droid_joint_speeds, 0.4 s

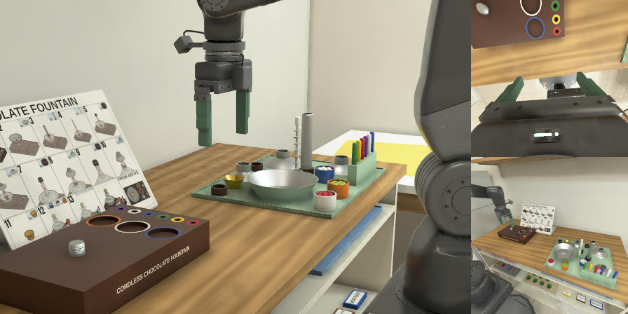R joints -23 12 93 0 75 23, 429 87 1088, 0 0 -100, 0 -100 0, 110. Torso joints 441. Base. Camera -109 976 1296, 49 -84 -23, -86 -50 0

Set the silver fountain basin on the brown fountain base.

[0.00, 0.00, 0.00, 0.00, 0.00, 0.00, 0.00, 0.000, 0.024, -0.192, 0.061]
